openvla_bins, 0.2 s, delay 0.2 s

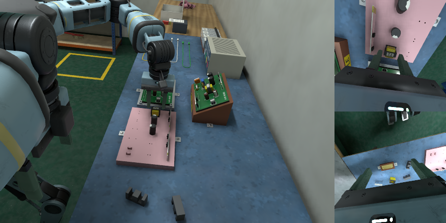R -198 87 402, -9 80 59, 5 -58 81, 110. L -41 -26 877, -10 80 59, -99 -11 -1, 44. Base. Camera 545, 9 -80 -59

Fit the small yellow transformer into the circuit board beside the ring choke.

128 128 128 128 128 128 255 127 133 131 128 128 128 101 128 128 128
